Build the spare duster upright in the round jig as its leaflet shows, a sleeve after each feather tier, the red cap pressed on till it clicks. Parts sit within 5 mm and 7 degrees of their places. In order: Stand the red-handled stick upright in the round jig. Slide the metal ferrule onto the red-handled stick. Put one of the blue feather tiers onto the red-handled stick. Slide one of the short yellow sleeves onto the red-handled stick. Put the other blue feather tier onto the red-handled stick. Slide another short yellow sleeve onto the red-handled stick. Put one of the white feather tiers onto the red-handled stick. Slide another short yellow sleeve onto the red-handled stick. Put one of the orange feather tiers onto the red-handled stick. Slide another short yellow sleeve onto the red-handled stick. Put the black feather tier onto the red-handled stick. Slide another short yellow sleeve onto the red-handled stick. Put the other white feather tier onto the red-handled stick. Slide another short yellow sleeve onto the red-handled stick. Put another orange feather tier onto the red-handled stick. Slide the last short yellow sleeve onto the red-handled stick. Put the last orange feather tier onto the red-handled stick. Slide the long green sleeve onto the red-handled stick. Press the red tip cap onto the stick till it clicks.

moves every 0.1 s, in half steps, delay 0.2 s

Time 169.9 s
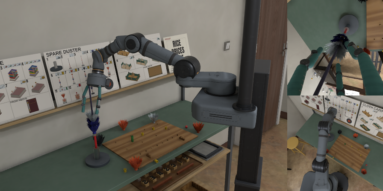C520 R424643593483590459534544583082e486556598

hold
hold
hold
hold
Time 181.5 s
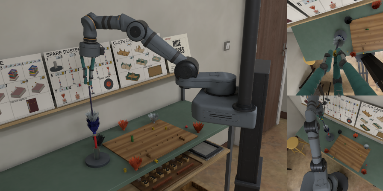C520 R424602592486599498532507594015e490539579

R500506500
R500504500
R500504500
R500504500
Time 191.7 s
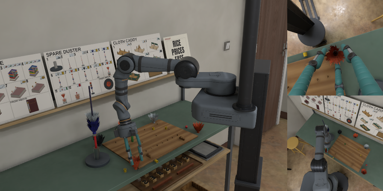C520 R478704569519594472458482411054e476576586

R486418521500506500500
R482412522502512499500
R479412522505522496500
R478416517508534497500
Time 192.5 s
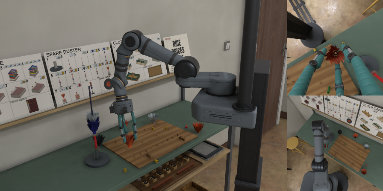C520 R470671576510596474432488428054e487545586

R475428507515564496500
R475430507516562498500
R475428507516562498500
R478428507515562496500
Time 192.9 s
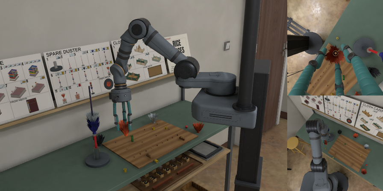C520 R465655577501598482406495466054e496532579

R476428509515564496500
R476430509514564499500
R475430507511564504500
R475428507506562508500
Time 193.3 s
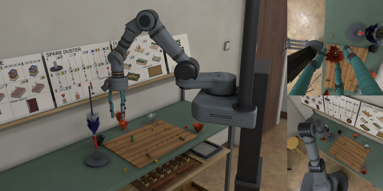C520 R460640579497600493401498512054e504525571

R475428507503562510500
R475428507503564513500
R475428507501564514500
R475428507501564514500
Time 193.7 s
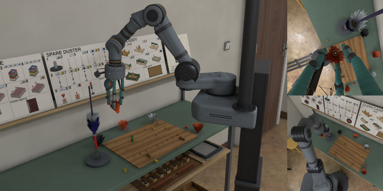C520 R455624581488599500418490556054e513519566

R475428507501562514500
R473428508503562513500
R475430507503562513500
R473432508501562514500
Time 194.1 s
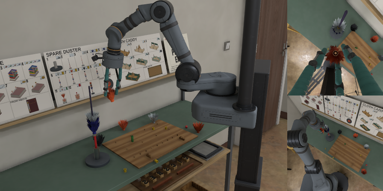C520 R450608582479597508454483587054e519517560

R467440510503554513500
R460450511503546510500
R453466514501534507500
R446478515499522506500
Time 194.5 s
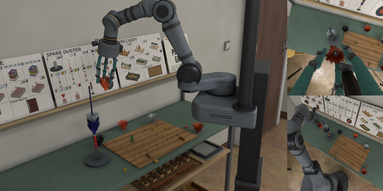C520 R444594584476595519497479598054e517518556

R446490515501512504500
R454498513
R468500508
R480500503
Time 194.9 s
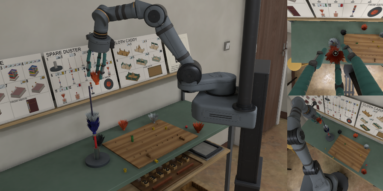C520 R433589587476594523512479597054e507523558

R490500503
R497502502500502500500
R500500500
R502500499500500500500
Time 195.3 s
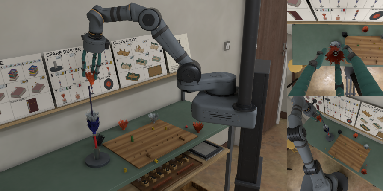C520 R429589588476594523512479597054e504525559

hold
R500500500
hold
R495500504501500502500
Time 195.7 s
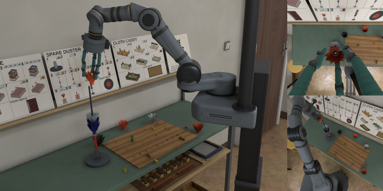C520 R429589588476594523513479597054e504525559

R494500505
R492500506501500502500
R492500506502500503500
R492502506502500503500
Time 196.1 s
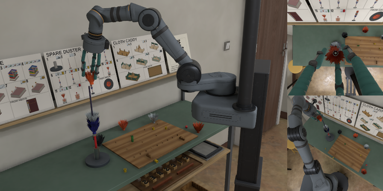C520 R428589588475594524513479597054e504525560

R492502506502500503500
R492500506502500503500
R492500506
R492500506504500502500
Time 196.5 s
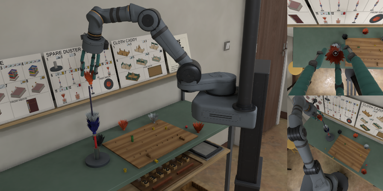C520 R426590590473593526513477596054e504525559

R493500508
R494502505502500503500
R494502505
R495504504
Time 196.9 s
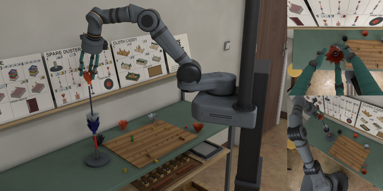C520 R425590591472592528514475596054e503526559

R497508502
R500510500
R500510500
R500506500
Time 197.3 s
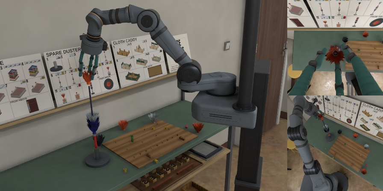C520 R424591592471592528514475596054e503526560

R500506500
R500504500
R500504500
R502504499
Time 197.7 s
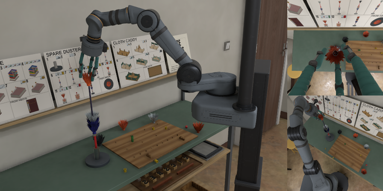C520 R424593592471592528514475596054e503526559

R502506499
R500506500
R500508500
R500508500
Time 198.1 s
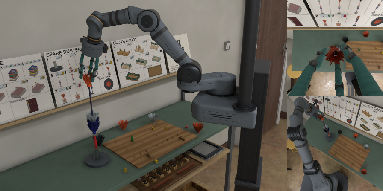C520 R424594592471592528514475596054e503526559

R499508498
R500508500
R500508500
hold
